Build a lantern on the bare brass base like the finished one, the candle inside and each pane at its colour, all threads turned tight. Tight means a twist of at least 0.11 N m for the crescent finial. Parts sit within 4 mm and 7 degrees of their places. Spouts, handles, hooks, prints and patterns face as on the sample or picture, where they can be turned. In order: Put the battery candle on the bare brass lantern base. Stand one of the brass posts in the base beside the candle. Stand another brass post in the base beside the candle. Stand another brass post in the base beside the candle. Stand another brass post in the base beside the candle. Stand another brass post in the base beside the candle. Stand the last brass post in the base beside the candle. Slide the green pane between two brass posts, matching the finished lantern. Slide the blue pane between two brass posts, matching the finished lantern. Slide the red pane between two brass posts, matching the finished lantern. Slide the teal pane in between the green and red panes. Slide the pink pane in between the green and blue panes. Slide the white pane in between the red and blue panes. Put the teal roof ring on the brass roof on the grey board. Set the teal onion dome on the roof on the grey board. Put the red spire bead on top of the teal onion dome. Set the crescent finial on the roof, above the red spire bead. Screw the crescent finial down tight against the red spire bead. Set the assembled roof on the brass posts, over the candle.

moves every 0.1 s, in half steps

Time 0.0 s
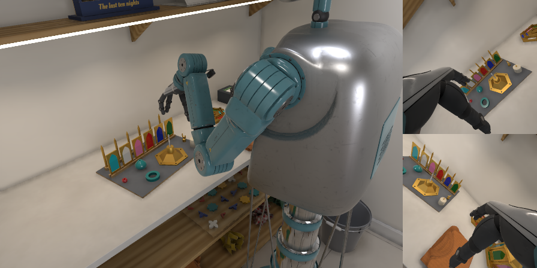C530 R534626538500600500424500565096t515488623i521606624m504606625e607622508 L468609480500600500576500435096t515512623i521394624m504394625e497616419

hold
B501498497
B503494489
B506488477
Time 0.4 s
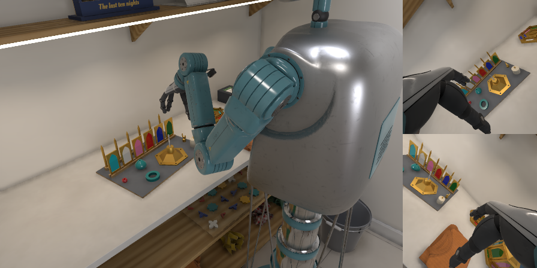C530 R537625540500600500426500567096t515488623i521606624m504606625e609622509 L470609484500600500575500433096t515512623i521394624m504394625e497616421

B510482466
B512477456
B514472448
B516467440
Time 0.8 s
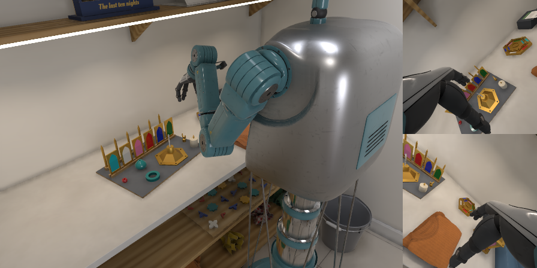C530 R554625553500600500434500575096t515488623i521606624m504606625e622622513 L480609506500600500566500425096t515512623i521394624m504394625e500616442

B518464434
B519461429
B519460426
B519459424
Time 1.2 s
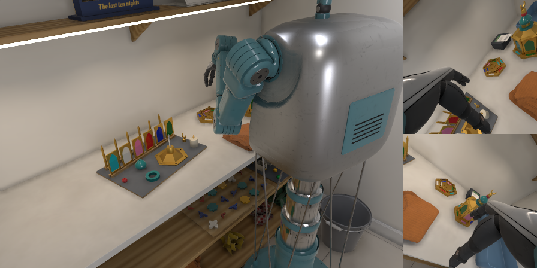C530 R593626574500600500455500589096t515488623i521606624m504606625e646622518 L510609546500600500545500411096t515512623i521394624m504394625e511616474

B519459424
B518460427
B518462431
B517465436
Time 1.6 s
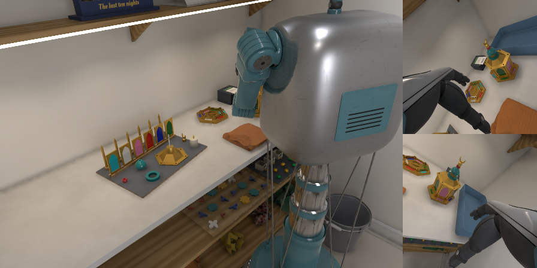C530 R632626583500600500476500597096t515488623i521606624m504606625e672622517 L545609574500600500524500403096t515512623i521394624m504394625e530616505

B515469442
B513474450
B511479459
B508484469
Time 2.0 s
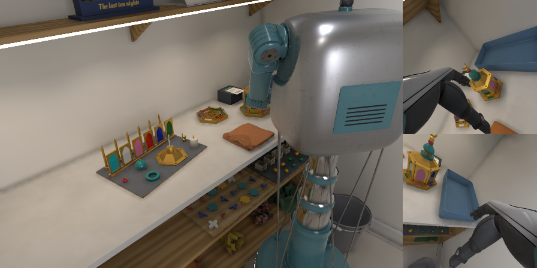C530 R658626584500600500490500600096t515488623i521606624m504606625e689622512 L570609588500600500510500400096t515512623i521394624m504394625e547616523

B506489480
B503495491
hold
hold
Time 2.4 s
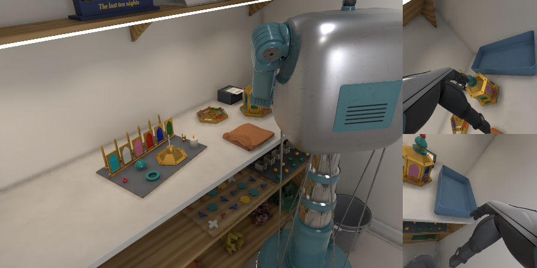C530 R662626584500600500493500600096t515488623i521606624m504606625e693622511 L575609590500600500507500400096t515512623i521394624m504394625e552616527

hold
hold
hold
L500498502
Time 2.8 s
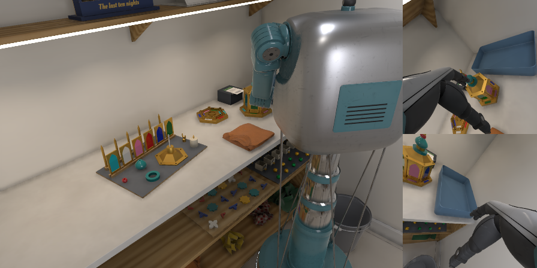C530 R662626584500600500493500600096t515488623i521606624m504606625e692622511 L574609590500600500507500400096t515512623i521394624m504394625e552616527

L497494504504502503500
L499490510507506505500e481496508
L498484516513510510500e468492514
L495478520517512512500e459488521
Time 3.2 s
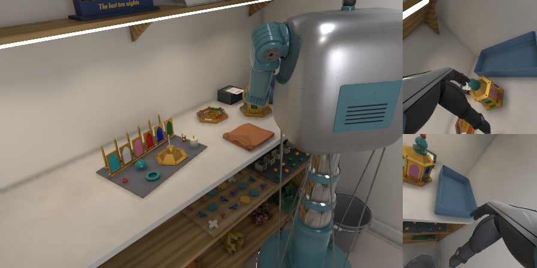C530 R662626584500600500493500600096t515488623i521606624m504606625e693622511 L574606593495600507502507400096t515512623i521394624m504394625e548615529

L495472522518514515500e450482524
L495470524520518519500e442476527
L493470523521522521500e432470525
L491472523521524523500e424462526
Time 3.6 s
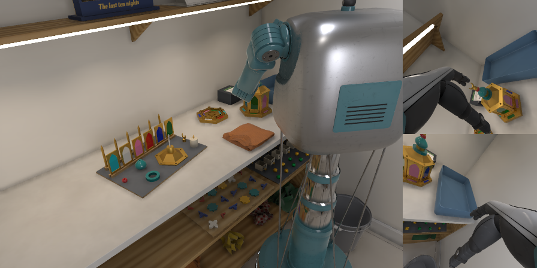C530 R662626584500600500493500600096t515488623i521606624m504606625e693622511 L572600599483596524485521403096t515512623i521394624m504394625e536610534

L485476522519524525500e416454525
L479484519517524526500e411446520
L470490516512524528500e406436512
L458498511507522527500e403428503
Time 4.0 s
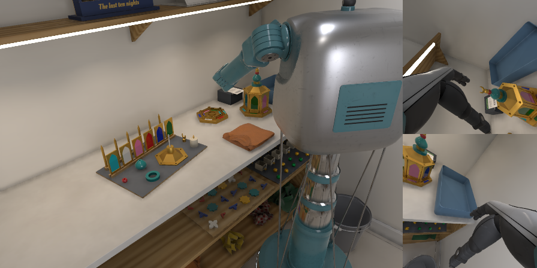C530 R662625584500600500493500600096t515488623i521606624m504606625e693622511 L566596603469587538464526411096t515512623i521394624m504394625e517599539

L445506507503518527500e402422493
L429514503497514524500e402418481
L416520495491510521500e405416469
L401524487488504517500e409418454
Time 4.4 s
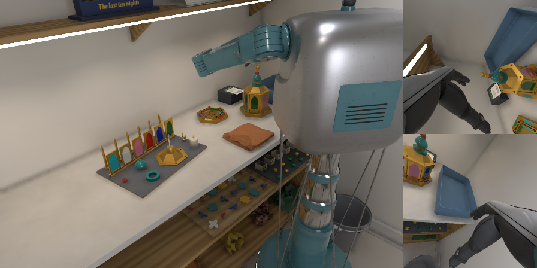C530 R662626584500600500493500600096t515488623i521606624m504606625e693622511 L550600603457582539451516414096t515512623i521394624m504394625e496581535

L390524477484498512500e415418440
L383524466483492506500e425420430
L383524456480486499500e432428418
L384524448481482493500e443440410
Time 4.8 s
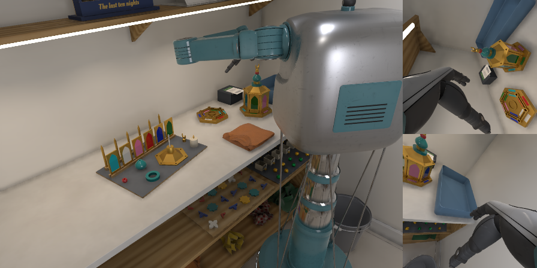C530 R662625584500600500493500600096t515488623i521606624m504606625e693622511 L524605595453585525457503410096t515512623i521394624m504394625e479564520

L391522441482478485500e454450405
L404522435485476480500e464462403
L418520433487476476500e474474404
L432520433489474474500e482484407
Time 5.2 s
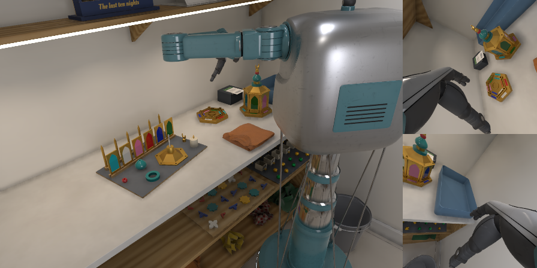C530 R662625584500600500493500600096t515488623i521606624m504606625e692622511 L507610582462592510472499404096t515512623i521394624m504394625e471556499

L446520436491474473500
L459518442494476471500
Re500502500 L473516448496478471500e499506427
L484512455499480474500e504512436
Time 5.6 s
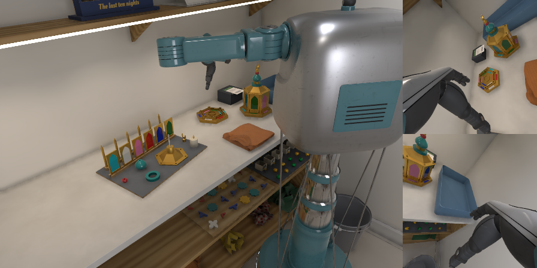C530 R662626584500600500493500600096t515488623i521606624m504606625e692622511 L498614567484599500491499400096t515512623i521394624m504394625e470555481

L491510464501482476500e507514446
L494510471501486480500e506510454
L496508481500490484500e506510471
L498504488500492488500
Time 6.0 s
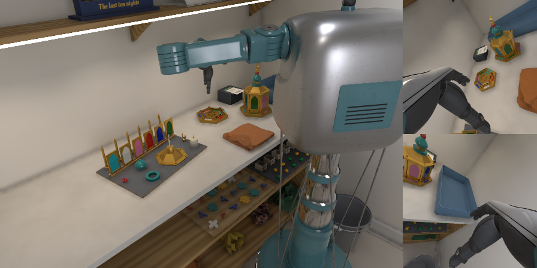C530 R662626584500600500493500600096t515488623i521606624m504606625e692622511 L497616562498600500501500400096t515512623i521394624m504394625e471558471

L499502494
hold
hold
hold
R500506500 L500506500
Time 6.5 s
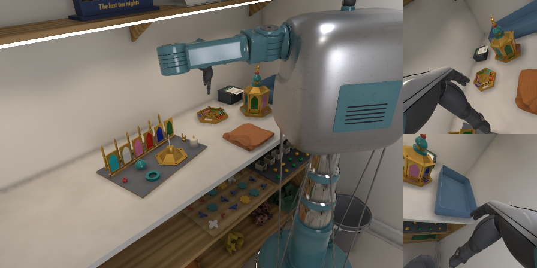C530 R662626584500600500493500600096t515488623i521606624m504606625e692622511 L497616561500600500502500400096t515512623i521394624m504394625e471558470

R500520500e504516501 L500520500e499492504
R500538500e508534503 L500536500e499498508
R500550500e508544501 L500550500e499510510
R500552502e504544497 L500552502e501516510
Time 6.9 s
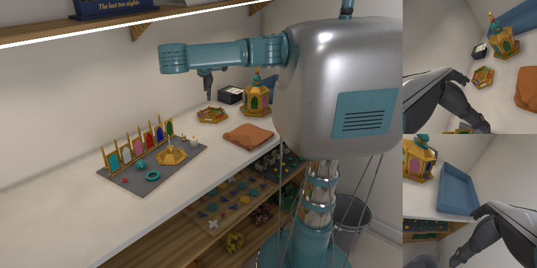C530 R662635584500600500493500600096t515488623i521606624m504606625e694628510 L497625561500600500502500400096t515512623i521394624m504394625e471558471

R500548500e504542499 L500550500e501520508
R500542500e504542503 L500544500e501522506
R500542500e503542504 L500542500e501520506
R500540500e505542505 L500540500e503518506
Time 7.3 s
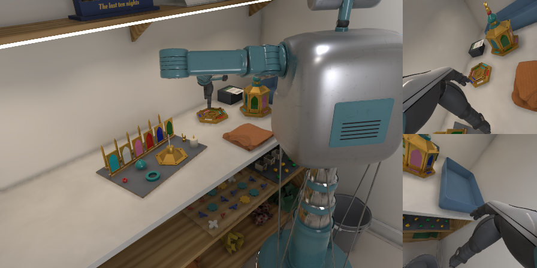C530 R662643584500600500493500600096t515488623i521606624m504606625e695638510 L497634561500600500502500400096t515512623i521394624m504394625e471563473

R500534500e507540509 L500534498e503514504
R500522500e506534515 L500522498e506506503
Re503516508 Le504494503
hold
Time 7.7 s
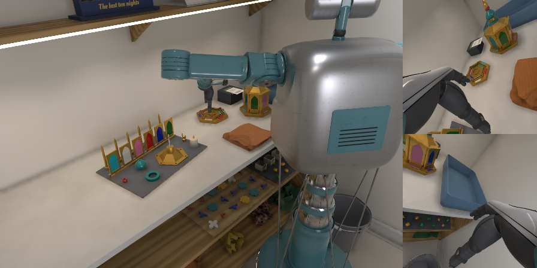C530 R662648584500600500493500600096t515488623i521606624m504606625e696645512 L497639561500600500502500400096t515512623i521394624m504394625e472564474

hold
hold
hold
L498492500500504500500t500497501i500503501m500504500
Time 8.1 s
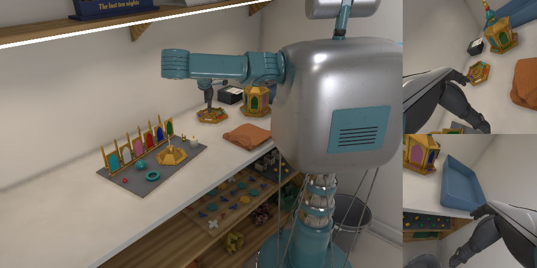C530 R662648584500600500493500600096t515488623i521606624m504606625e696644512 L497639561500600500501500400096t515512623i521394624m504394625e472564474

L493484493500510500500t500491501i500509501m500509500
L479484475500520498500t500489501i500511501m500512500
L465492461500528498500t500489500i500512500m500512500
L453506456500532500500t500489500i500511500m500512500e518464470
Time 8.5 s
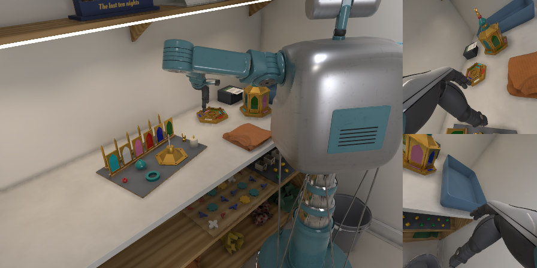C530 R662648584500600500493500600096t515488623i521606624m504606625e696644512 L492636555500600500485500401078t515500624i521408625m504407625e475556469

L449520455500534502500t500488500i500511500m500512500e510504467
L453534458500536500500t500495500i500501500m500504500e502534468
L457546458500538500500t500485500i500508500m500504500e497548475
L465556463500538500500t500498500i500503500m500503500
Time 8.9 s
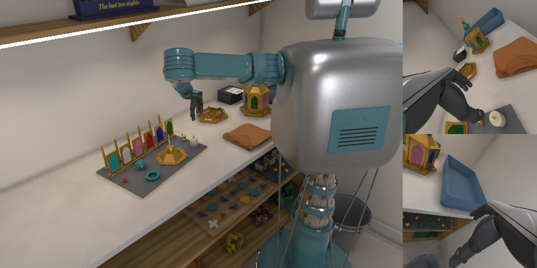C530 R662648584500600500493500600096t515488623i521606624m504606625e696644512 L481644546500600500460500408057t515488625i521416626m504415625e476561463

L472564468500538500500t500496500m500505500
R500500500 L481564477500534500500t500494500i500504500
L487558488500530500500t501478497i500513499m500507499
L495546495500518502500t500499500i500502500m500501500
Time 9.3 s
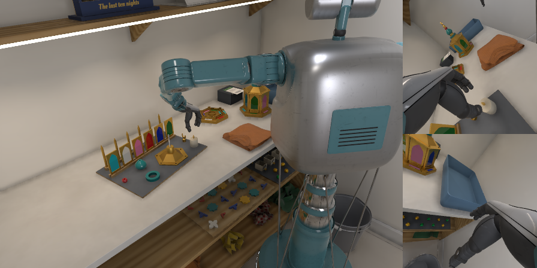C530 R662648584500600500493500600096t515488623i521606624m504606625e696644512 L478657542501600500440501420038t516476624i521425625m504421625e473570465

L498532498t500506500i500498500
L500518498
L500506500500500500500
hold
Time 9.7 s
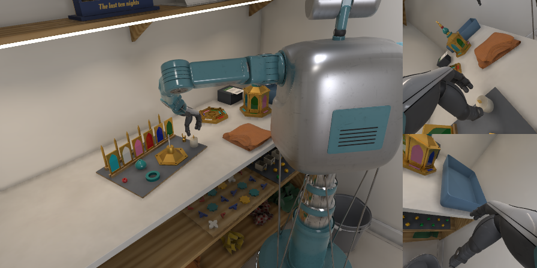C530 R662648584500600500493500600096t515488623i521606624m504606625e696644512 L478660542500600500439500421051t515486624i521420626m504420625e473572467

hold
hold
L500512500
L500528502
L500542502500502502500
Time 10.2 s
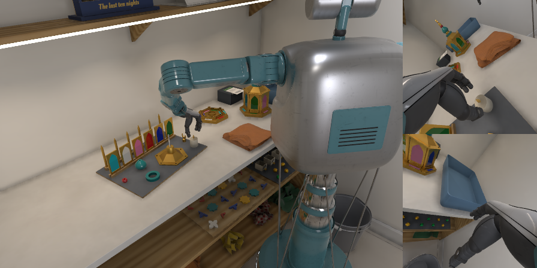C530 R662648584500600500493500600096t515488623i521606624m504606625e696644512 L478663542500600500439500421051t515486624i521420626m504420625e472573469

L500550500
L500542498
L498528500
L498514500
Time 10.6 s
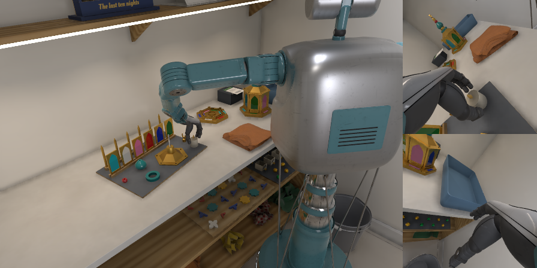C530 R662648584500600500493500600096t515488623i521606624m504606625e696644512 L478671542500600500438500421051t515486624i521420626m504420625e471576473

L500506500
hold
hold
Lt500497500i500503500m500503500
Lt500494500i500505500m500505500
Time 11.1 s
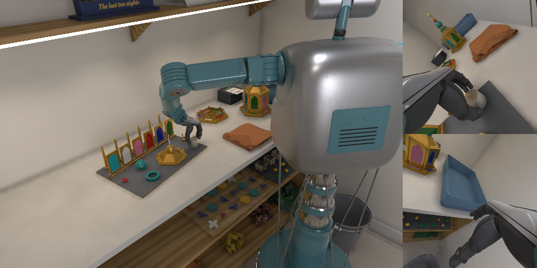C530 R662648584500600500493500600096t515488623i521606624m504606625e696644512 L478673542500600500438500421051t515486624i521420626m504420625e471576474

Li500505500m500505500
Lt500495500i500505500m500505500
Lt500496500i500506500m500505500
Lt500496500i500506500m500505500
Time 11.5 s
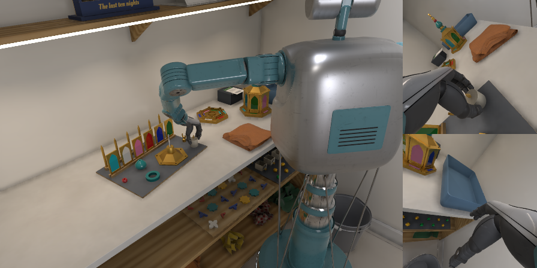C530 R662648584500600500493500600096t515488623i521606624m504606625e696644512 L478673542500600500438500421038t515480624i521427626m504427625e471576474

Lt500496500i500506500m500505500
Lt500501500i500501500m500505500
Lm500505500
Lt500498500i500503500m500500499
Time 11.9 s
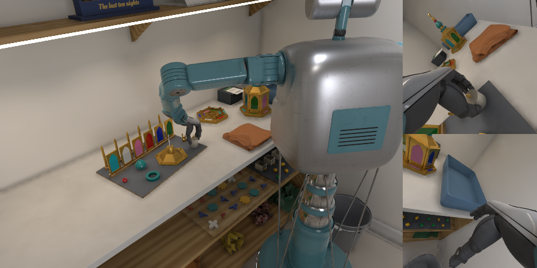C530 R662648584500600500493500600096t515488623i521606624m504606625e696644512 L478673542500600500438500421034t515480625i521430626m504431626e471576474

Lt500492499i500506499m500500499
Lt500489498i500507498m500500499
hold
Lm500502500
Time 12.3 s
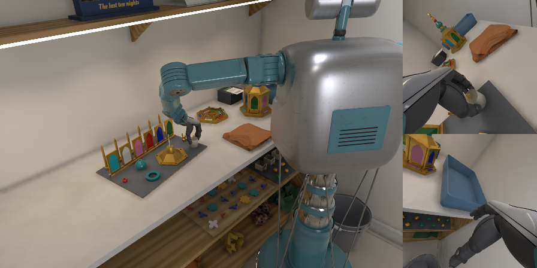C530 R662648584500600500493500600096t515488623i521606624m504606625e696644512 L478673542500600500438500421032t515478624i521431625m504431625e471576474

hold
Lt501492499
hold
L500498500
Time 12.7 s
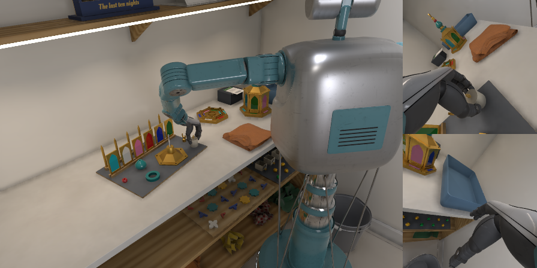C530 R662648584500600500493500600096t515488623i521606624m504606625e696644512 L478673542500600500438500421032t515478624i521431625m504431625e471576474

L500486500
L500470500
L500444500t501491498i499507499m500503499
L502422502
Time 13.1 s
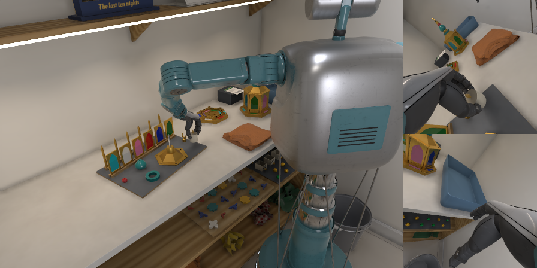C530 R662648584500600500493500600096t515488623i521606624m504606625e696644512 L478664542499600500438500421032t515478624i521431625m504431625e472574470

L506410515498496500500t501490498
L512410534498492500500
L518424559500490500500t502489498i500508498
L526442580500490500500
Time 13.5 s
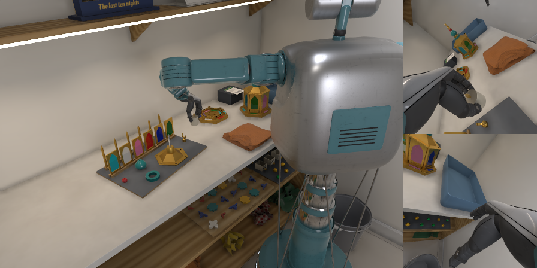C530 R662648584500600500493500600096t515488623i521606624m504606625e696644512 L481646551499600499443499418032t515478624i521431626m504431625e473569468

L530460593500488500500
L532472597500488500500t501488498m500503499
L531480599502488500500
L531488599502488500500
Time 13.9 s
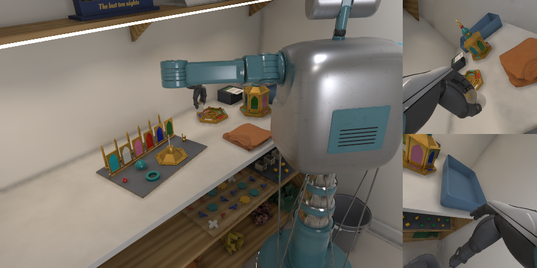C530 R662648584500600500493500600096t515488623i521606624m504606625e696644512 L487640572499600499450499413031t516478624i521431625m504432625e470574482

L531494601500488500500
L533500601500490500500
L533508601502490500500
L531514599502488500500e518532591
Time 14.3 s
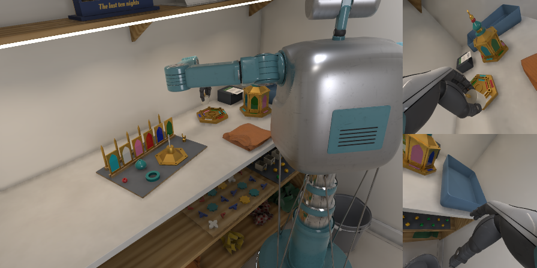C530 R662648584500600500493500600096t515488623i521606624m504606625e696644512 L494641594499600499458499409031t516478624i521431625m504432625e470583501

L532522597502488502500
L530532595502490502500
L529548589502490500500
L524560578502490502500
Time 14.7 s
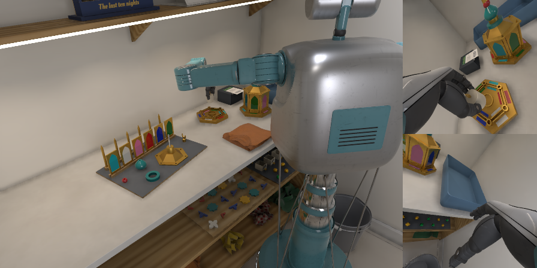C530 R662648584500600500493500600096t515488623i521606624m504606625e696644512 L500647612499600499464499407031t516478624i521431625m504432625e477590521

L515568552500490502500
L509568527500492502500
L501552508502496500500
L498534502
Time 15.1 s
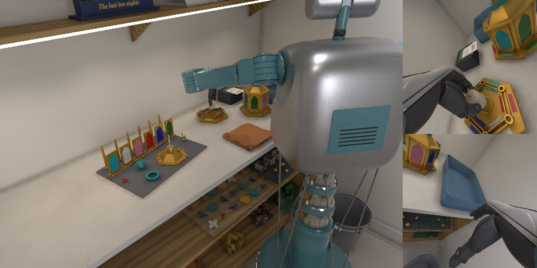C530 R662648584500600500493500600096t515488623i521606624m504606625e696644512 L502661620499600499469499405031t516478624i521431625m504432625e484597529

L498516500
hold
hold
hold
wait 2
